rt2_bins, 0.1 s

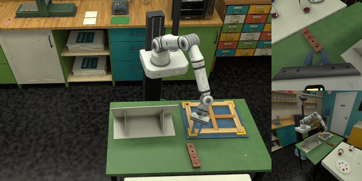R 747 47 105, 50 -40 -77, -62 -79 1, 27. Base. Camera 1663 -516 1470, -70 14 -70, 20 98 -1

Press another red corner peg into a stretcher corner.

0 146 122 128 128 129 130 191 128 128 128
